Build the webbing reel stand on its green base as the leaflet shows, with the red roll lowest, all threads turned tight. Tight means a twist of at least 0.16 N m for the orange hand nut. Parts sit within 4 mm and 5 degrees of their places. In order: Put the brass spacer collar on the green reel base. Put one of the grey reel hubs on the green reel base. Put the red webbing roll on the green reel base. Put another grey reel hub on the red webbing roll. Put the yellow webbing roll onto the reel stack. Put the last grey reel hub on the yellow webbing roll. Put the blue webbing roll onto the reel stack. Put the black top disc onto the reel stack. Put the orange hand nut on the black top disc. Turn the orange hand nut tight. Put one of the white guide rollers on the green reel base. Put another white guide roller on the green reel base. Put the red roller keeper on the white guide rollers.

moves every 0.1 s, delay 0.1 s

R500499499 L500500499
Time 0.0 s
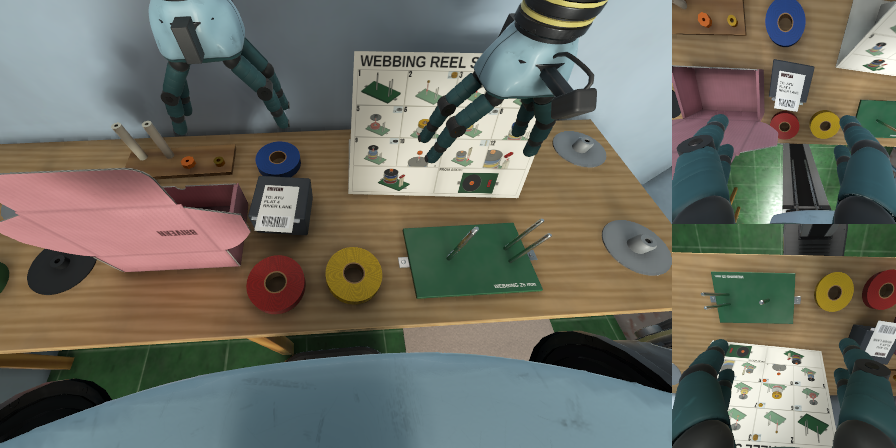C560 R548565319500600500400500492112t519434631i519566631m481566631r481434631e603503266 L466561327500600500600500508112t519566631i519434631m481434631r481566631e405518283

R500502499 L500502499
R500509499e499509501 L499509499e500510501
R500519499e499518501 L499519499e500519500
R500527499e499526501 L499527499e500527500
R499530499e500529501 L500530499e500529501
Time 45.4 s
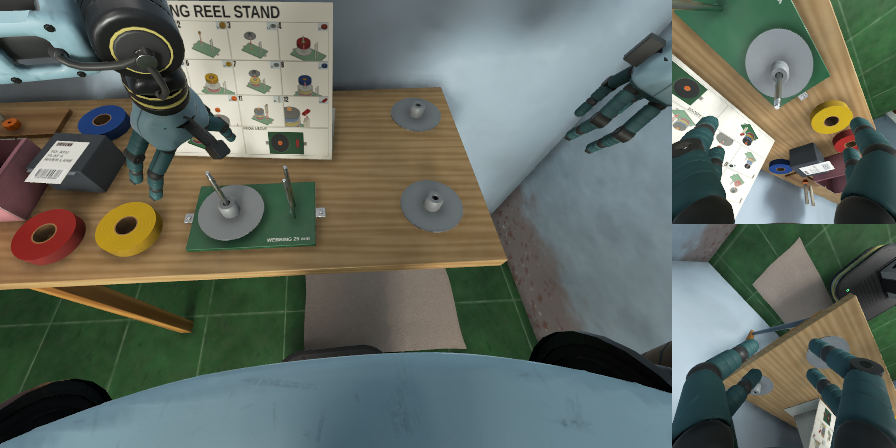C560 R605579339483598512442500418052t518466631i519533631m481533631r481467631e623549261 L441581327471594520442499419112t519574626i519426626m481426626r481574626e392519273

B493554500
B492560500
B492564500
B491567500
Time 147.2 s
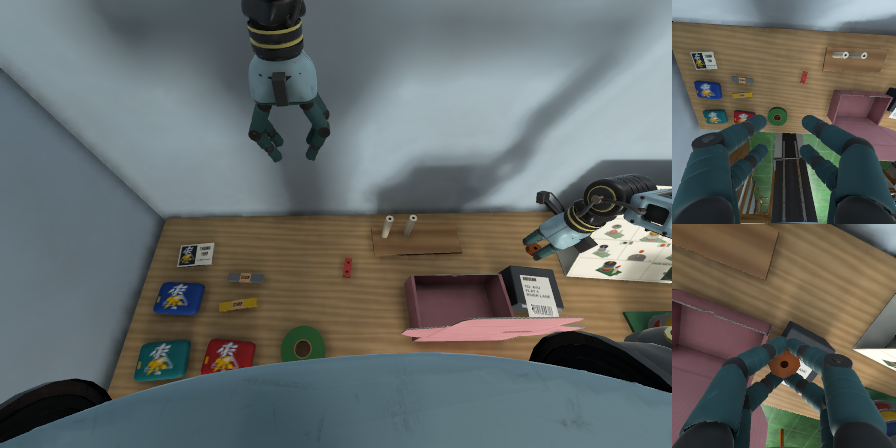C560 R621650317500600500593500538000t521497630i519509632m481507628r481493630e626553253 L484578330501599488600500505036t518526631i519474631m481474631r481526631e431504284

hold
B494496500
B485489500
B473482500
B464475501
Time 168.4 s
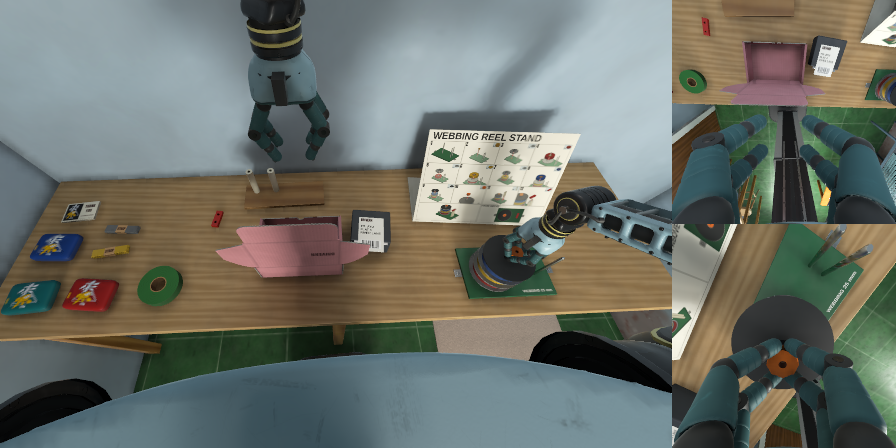C560 R618663321501600500549499413002t520490629i519508631m481507631r481491631e623563259 L484578330501599488600500505036t518526631i519474631m481474631r481526631e430504284

R499498500501528500500
R499498500501528500500
R499498500500528500500
R499498500500528500500
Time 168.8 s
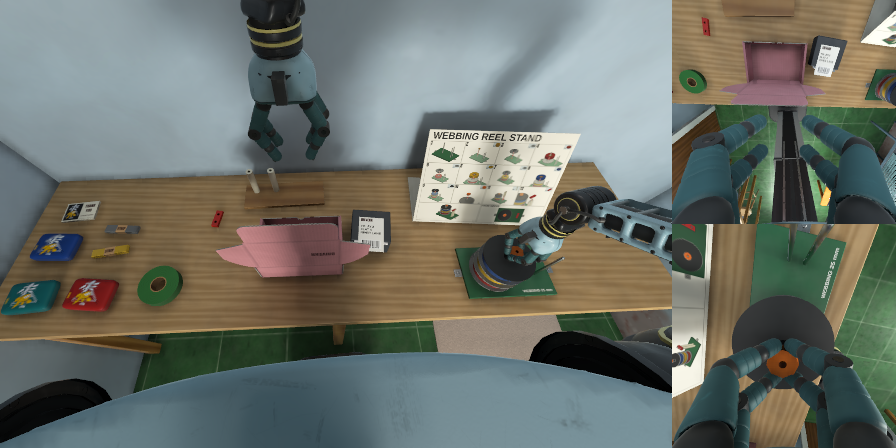C560 R618663321501600500520500402002t520490629i519508631m481507631r481491631e623562259 L484577330501599488600500505036t518526631i519474631m481474631r481526631e431504284

R499498500500528500500
R499498500501528500500
R499498500501528499500
R499498500501528499500
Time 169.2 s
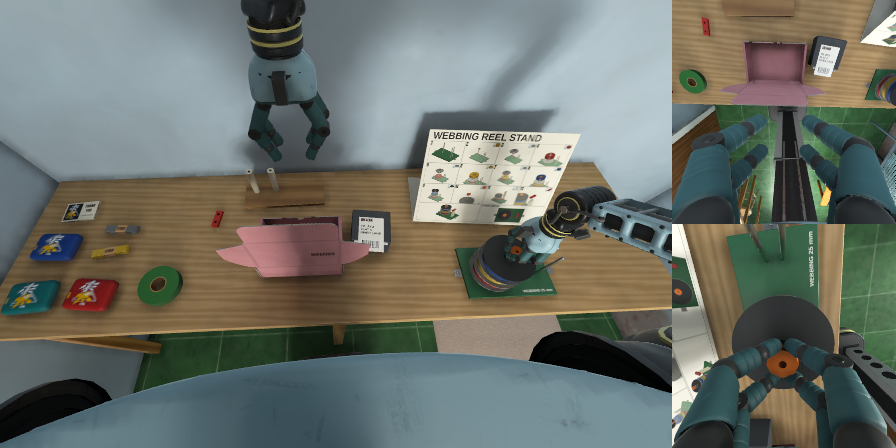C560 R618663321501600500489500401002t520490629i519508631m481507631r481491631e623563259 L484577330501599488600500505036t518526631i519474631m481474631r481526631e431504284

R499498500501528500500
R500498500501527500500
R500498500501528500500
R500498499500528500500
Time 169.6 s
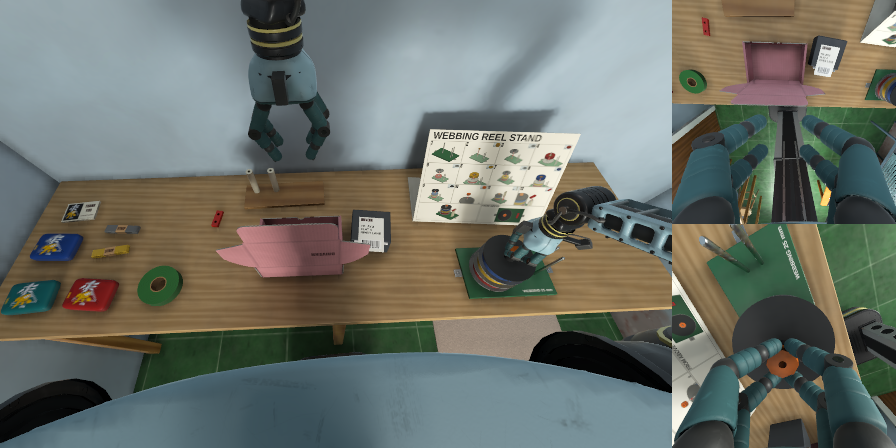C560 R618663321501600501459501409002t520490629i519508631m481507631r481491631e623563259 L484577330501599488600500505036t518526631i519474631m481474631r481526631e431504284

R500498499500528500500
R500498499500528500500
R500498499501527500500
R500498499501527499500
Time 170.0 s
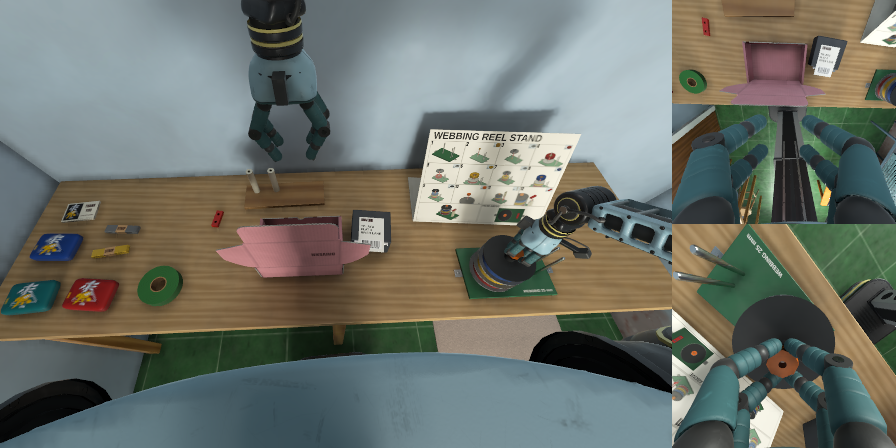C560 R618663321501600500432501426002t520490629i519508631m481507631r481491631e623563259 L484578330501599488600500505036t518526631i519474631m481474631r481526631e431504283

R500498499500528499500
R500498499500528500500
R500498499500528500500
R500498499501527500500
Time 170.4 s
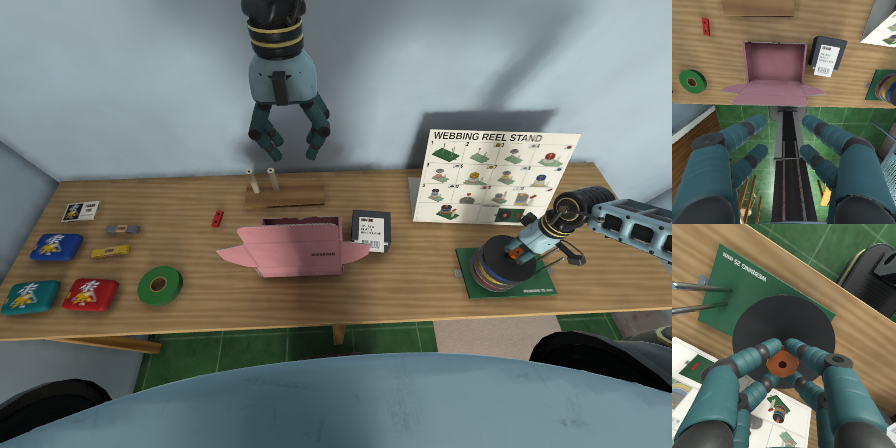C560 R618663321501600500415501447002t520490629i519508631m481507631r481491631e623563259 L484577330501599488600500505036t518526631i519474631m481474631r481526631e431504283

R500498499500528500500
R500498499500528500500
R500498498500528500500
R500498498501527500500
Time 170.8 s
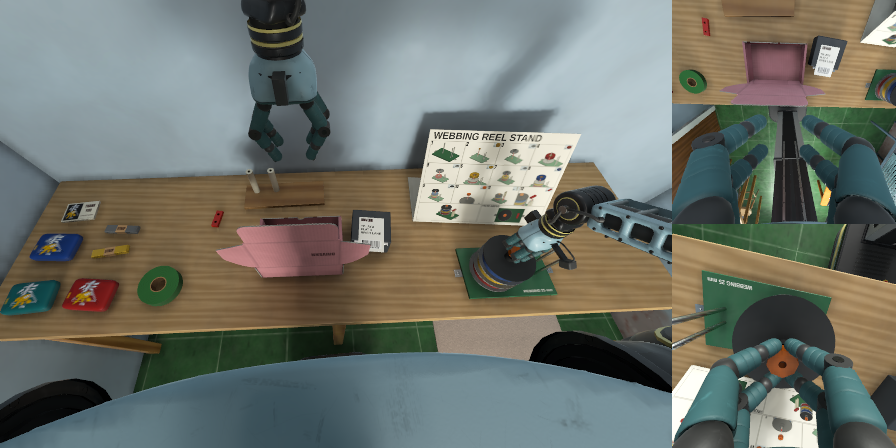C560 R618663321501600500402501480002t520490629i519508631m481507631r481491631e623563259 L484577330501599488600500505036t518526631i519474631m481474631r481526631e431504283

R500498498501523500500
hold
hold
hold
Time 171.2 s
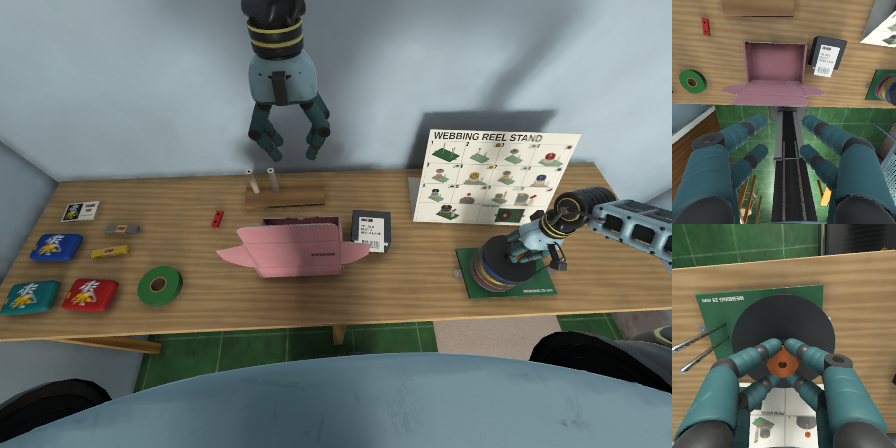C560 R618663321501600501400501504002t520490629i519508631m481507631r481491631e623563258 L484578330501599488600500505036t518526631i519474631m481474631r481526631e431504283

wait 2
R500498498500500499500t499509496i500478488m500478488r500522488
Rt499501499i500491494m500492494r500509494
Rt499492502i500507499m500508499r500494499
Rt499489502i500513500m500514500r500489500
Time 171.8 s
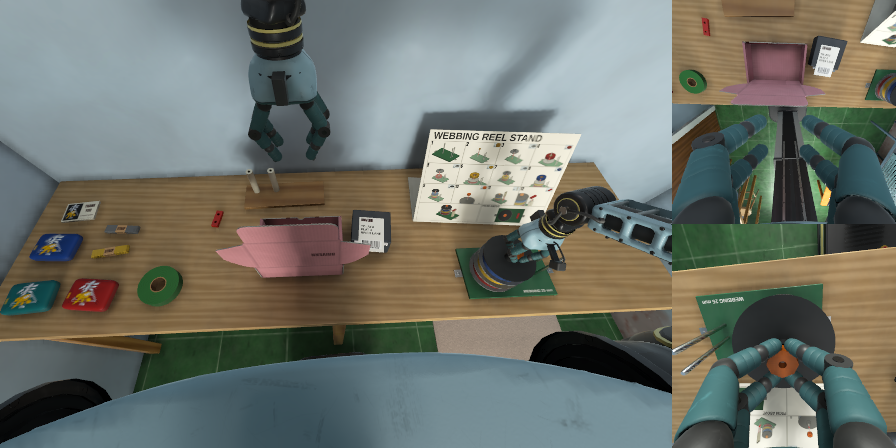C560 R618663321501600501400501505003t520490629i519508631m481507631r481490631e623563258 L484578329501599488600500505036t518526631i519474631m481474631r481526631e431504283

Rt499489502i500513500m500515500r500488500
Rt499492501i500512500m500514500r500488500
Rt500498500i500506500m500507500r500495500
Ri500501500m500501500r500499500
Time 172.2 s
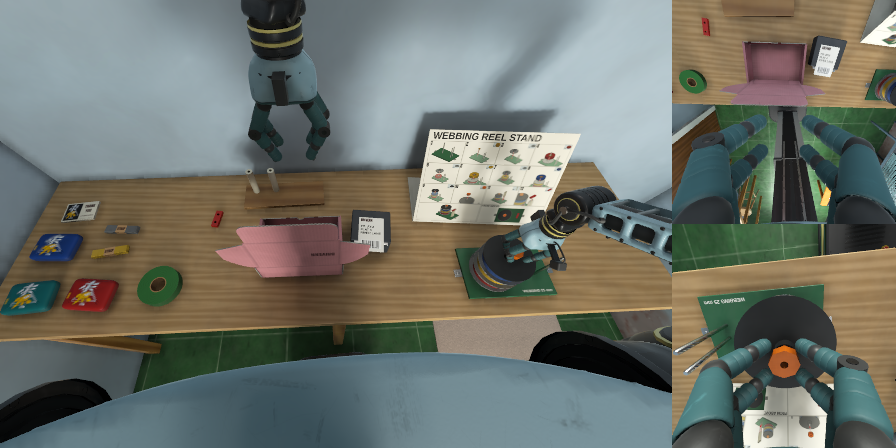C560 R618663321502600501400502505027t519478631i519521631m481521631r481479631e623563258 L484577330500599488600500505036t518526631i519474631m481474631r481526631e431504283

R499499499500496500500i500498500m500498500r500502500
R499499499500488500500m500497500
R499499499500473500500
R499499499499455500500
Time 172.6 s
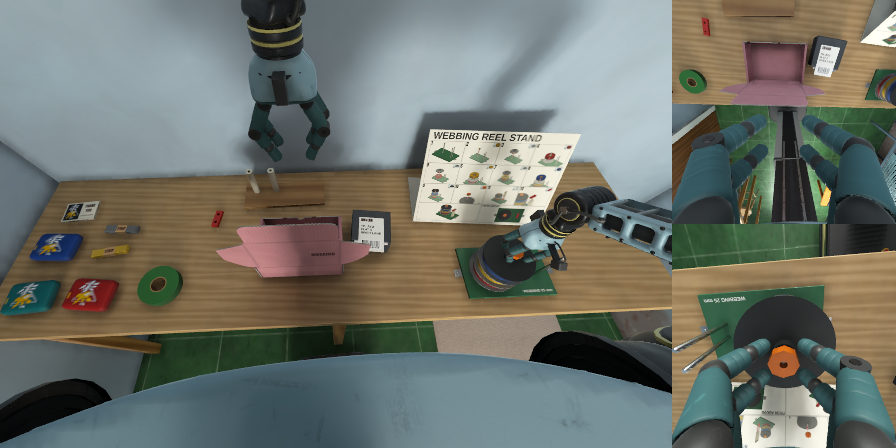C560 R619663321501600501400501500027t519478631i519522631m481522631r481478631e623563258 L484578330501599488600500505036t518526631i519474631m481474631r481526631e431504283

R499499499499441499500
R499499499499433499500
R499499499500430499500
R499499499500429500500
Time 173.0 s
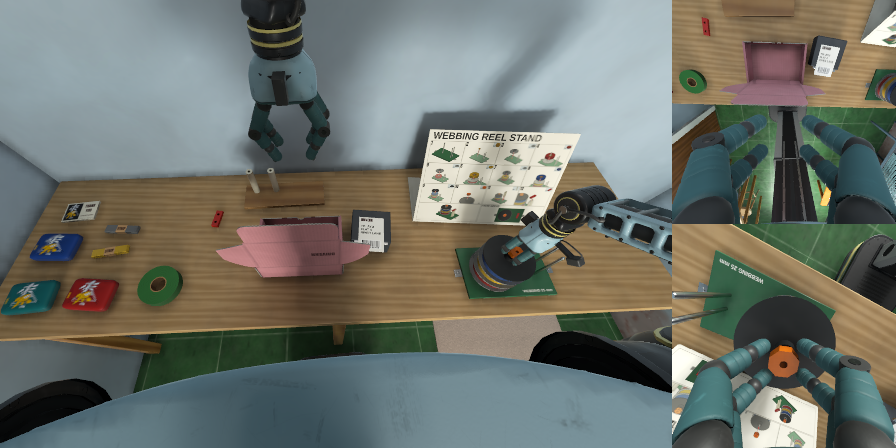C560 R619663321501600500416501445027t519478631i519521631m481521631r481479631e623563259 L484577330501599488600500505036t518526631i519474631m481474631r481526631e431504284

R499499499500429500500
R499499499499430499500
R499499498499430499500
R499499499500430499500
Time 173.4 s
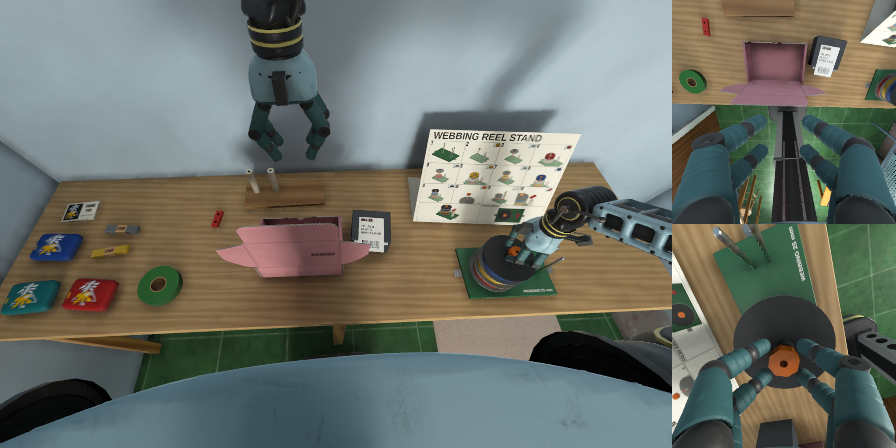C560 R619663321501600500481501402027t519478631i519521631m481521631r481479631e623563259 L484578330501599488600500505036t518526631i519474631m481474631r481526631e431504283

R499499499500429499500
R499499499500429499500
R499499498499429499500
R499499498499429500500
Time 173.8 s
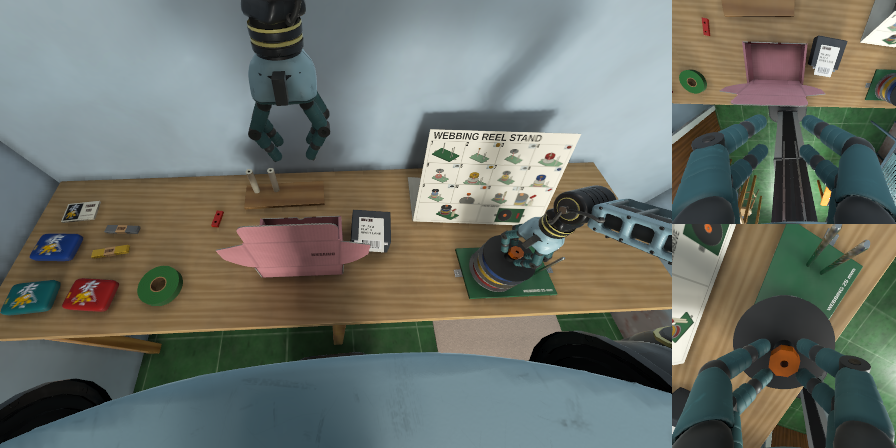C560 R618663321502600501558500418027t519478631i519521631m481521631r481479631e623563259 L484578330501599488600500505036t518526631i519474631m481474631r481526631e431504283

R499499499499429500500
R499499499500430500500
R499499499500430499500
R500499499500430499500
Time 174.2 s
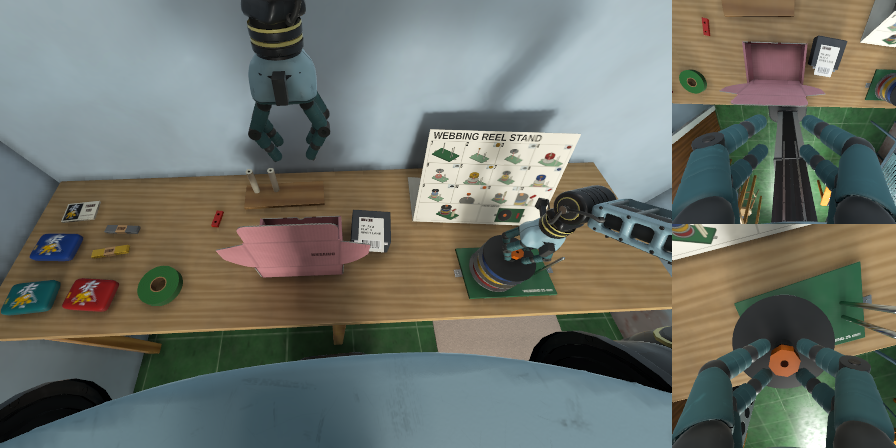C560 R618663321501600500599499485027t519478631i519521631m481521631r481479631e623563259 L484577330501599488600500505036t518526631i519474631m481474631r481526631e431504283

R500499499499429499500
R499499499499429499500
R499499499499429500500t500505500i500496500m500495500r500504500
R499499499499429500500
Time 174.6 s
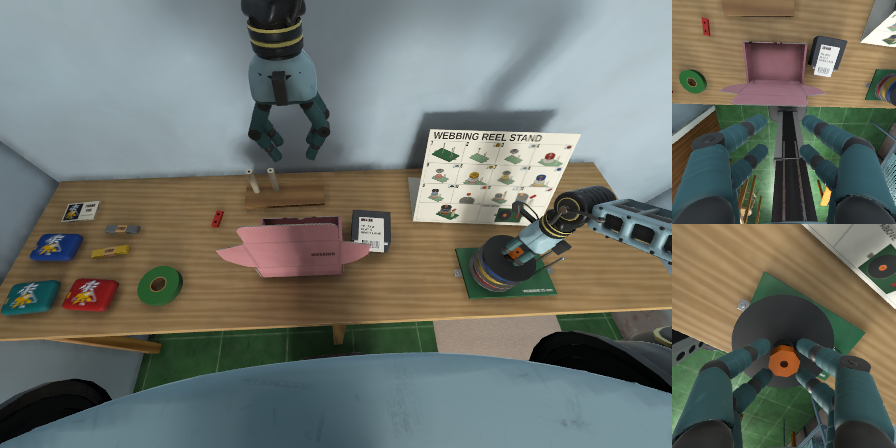C560 R619663321502600500580498560027t519478631i519521631m481521631r481479631e623563259 L484577330501599488600500505036t518526631i519474631m481474631r481526631e431504284

R499499499499437500500i500496500r500504500e499498503
R499499499500451499500t500505500i500496500m500495500r500504500
R499498499500468500500t500505500i500496500m500495500r500504500
R499499498500483500500i500496500r500504500
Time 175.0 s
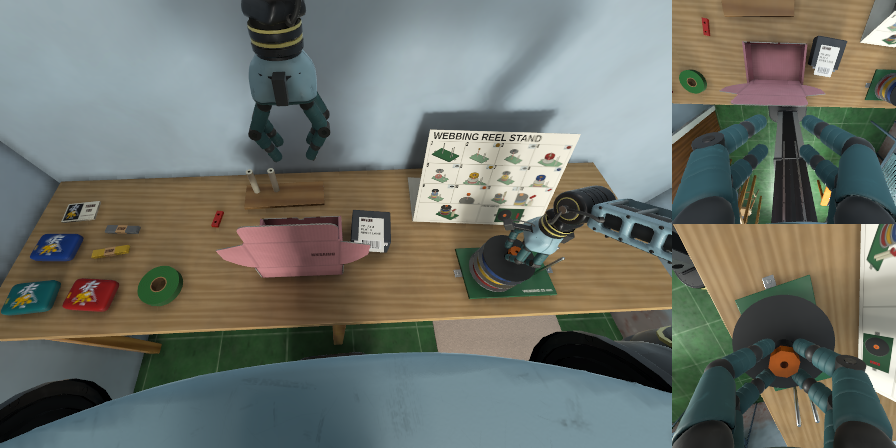C560 R618663321501600500519499598017t519484631i519517631m481516631r481483631e623563259 L484578330501599488600500505036t518526631i519474631m481474631r481526631e431504284

Rt500505500i500496500m500495500r500504500
Rt500505500i500495500m500495500r500499500
Rt500505500i500495500m500494500
Rt500506500i500494500m500493500
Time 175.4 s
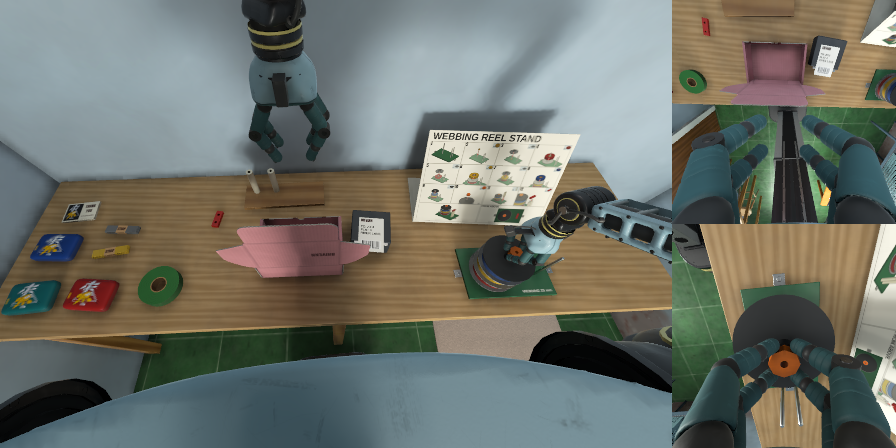C560 R619663321501600501505499600010t519488632i519514631m481513632r481485631e623563259 L484578330501599488600500505036t518526631i519474631m481474631r481526631e431504284

R499499499500501500500t500507499i500494499m500492499
R499500498500509500500i500493499m500491498
R499500498500517500500i500492499m500492498
R499500498500524500500t499507497i500493497m500490496r500505498
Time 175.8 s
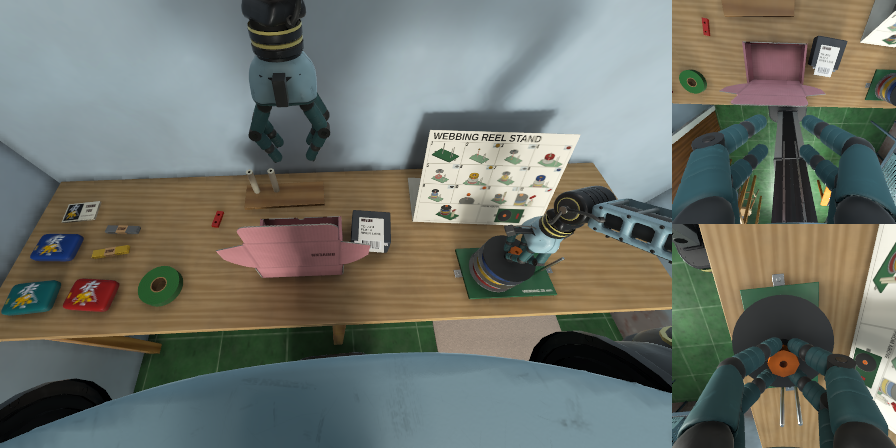C560 R619663321501600501507499600005t519491633i519511632m481512633r481483631e623562259 L484578330501599488600500505036t518526631i519474631m481474631r481526631e431504284

R499500498500527500500t499513494i500484492m500481491r500515494
R499500498500528500500t499518491i500476486m500473485r500523490
R499499498500528500500t499519490i500475486m500471484r500523489
R499499498500528500500
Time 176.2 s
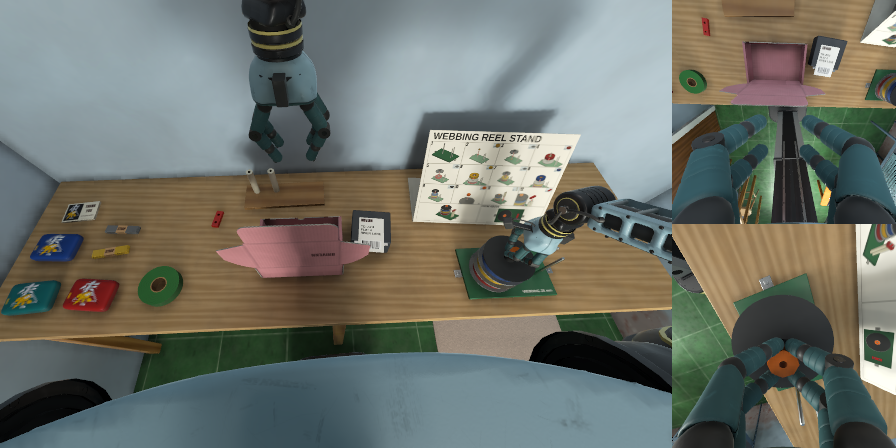C560 R619664321501600500534499594000t520493631i519509631m481510632r481488630e623563259 L484578330501599488600500505036t518526631i519474631m481474631r481526631e431504283

R499499498501528500500
R498499497501528500500m500474485
R498498497501528500500
R498498498500528501500
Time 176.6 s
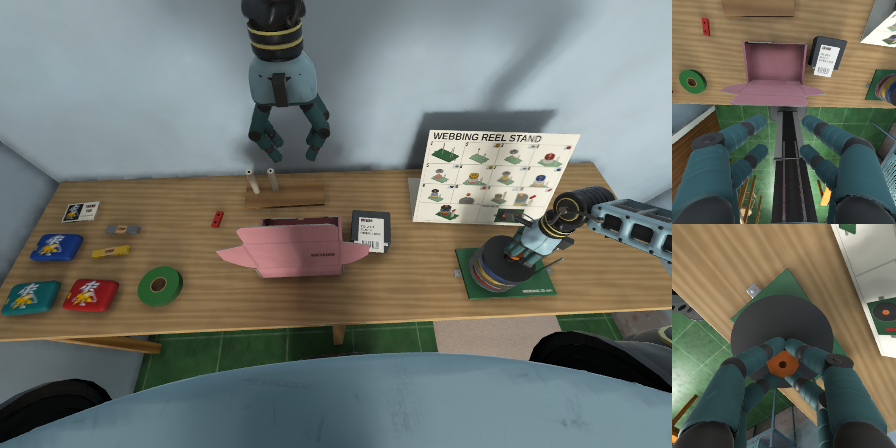C560 R619664321502600501561498579000t520494631i519508631m481508632r481489629e623563259 L484578329501599488600500505036t518526631i519474631m481474631r481526631e431504283

R498498498500528501500
R498498498500528500500
R498498498500528500500
R498498498500528500500
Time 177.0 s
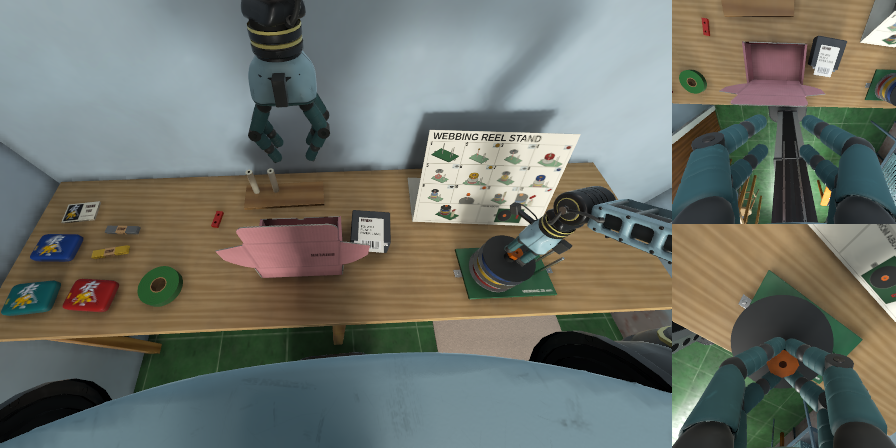C560 R619664321501600500583499556000t520495631i519508631m481508632r481489629e623563259 L484578329500599488600500505036t518526631i519474631m481474631r481526631e430504283

R498498498501528500500
R498498498501528500500
R498498498501528500500
R498498498501528501500
